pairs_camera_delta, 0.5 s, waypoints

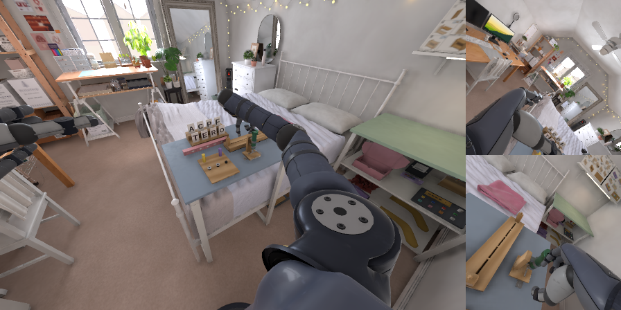R 63 -114 796, 0 77 63, 92 -24 30, 28, tips 15 15 124, 16 72 125, 6 44 74, -10 40 66, -22 39 60. L -245 -50 212, 26 -52 81, 97 14 -22, 96, tips 15 12 123, 21 -106 124, 4 -106 125, -13 -107 122, -28 -104 102. Camera 586, 0 -77 -64

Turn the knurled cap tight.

R: position x=+22 y=-14 z=+17 rotation rx=+0.3 ry=-0.3 rz=+0.0 grip=+3 thumb thumb_x=-1 thumb_y=+1 thumb_z=+0 index index_x=-1 index_y=+7 index_z=+1 middle middle_x=+0 middle_y=+0 middle_z=-1 ring ring_x=+0 ring_y=+0 ring_z=+0 little little_x=+0 little_y=+0 little_z=+0 | L: position x=+1 y=+0 z=+0 rotation rx=+0.0 ry=+0.0 rz=+0.1
